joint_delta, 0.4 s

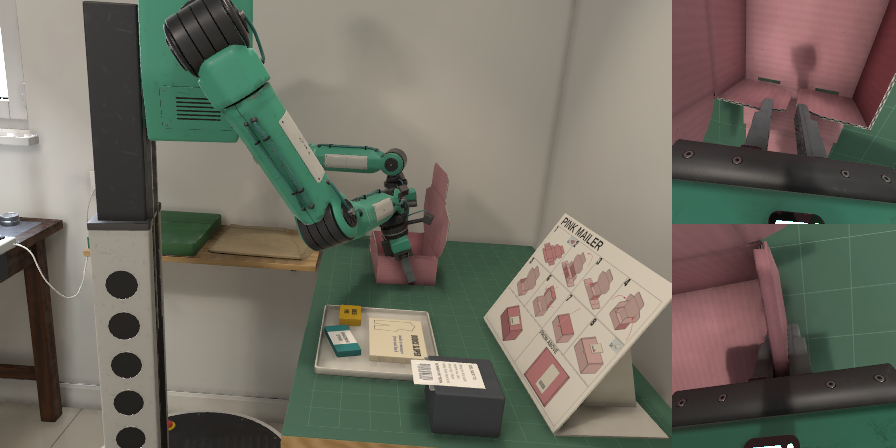R joints 32 -3 -65 67 7 -78 70, 567 87 24, 36 -6 -93, -14 -99 1, 9. L joints 22 33 -30 88 36 -83 -77, 596 317 79, 17 -3 -99, -97 19 -17, 24. Torso joints 795. Base. Camera 134 -1263 577, 16 94 -29, 99 -15 5

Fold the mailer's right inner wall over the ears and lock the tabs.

R487501475491441536536499 L501497498490501503496501 T499
